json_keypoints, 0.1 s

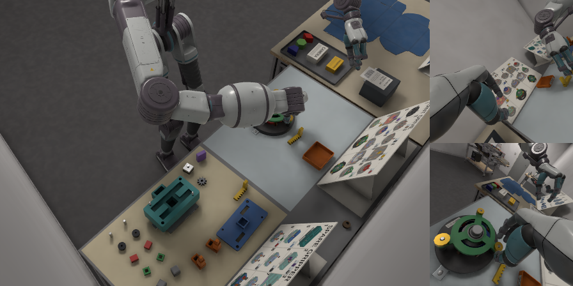R 608 88 938, -1 2 -100, -26 97 2, 33, tips 21 31 154, 34 84 155, 9 85 154. L 642 388 1047, 51 -22 -83, -69 47 -55, 18, tips 22 -31 153, 23 -85 155, 9 -54 92. Base. Camera 1150 -829 2249, -40 38 -83, 66 75 3
{"right": {"points": [608.5, 85.6, 1058.2, 614.4, 62.0, 937.7, 600.7, 113.2, 938.7], "thumb": [21.0, 31.1, 153.5], "index": [33.6, 84.3, 154.6], "middle": [9.1, 84.8, 154.2]}, "left": {"points": [581.2, 415.4, 1147.4, 628.6, 397.4, 1036.9, 655.3, 379.5, 1058.0], "thumb": [21.6, -30.8, 152.8], "index": [22.5, -85.4, 154.9], "middle": [8.8, -53.9, 92.2]}, "base": [0.0, 0.0, 0.000]}

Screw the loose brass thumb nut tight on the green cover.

{"right": {"points": [608.4, 85.5, 1050.2, 614.5, 61.8, 929.7, 600.7, 113.4, 930.7], "thumb": [21.0, 30.9, 153.1], "index": [33.7, 85.1, 154.2], "middle": [9.1, 85.2, 154.1]}, "left": {"points": [581.3, 415.3, 1147.7, 628.7, 397.4, 1037.2, 655.5, 379.4, 1058.4], "thumb": [21.7, -30.6, 152.8], "index": [22.8, -85.9, 154.9], "middle": [8.8, -53.4, 92.2]}}
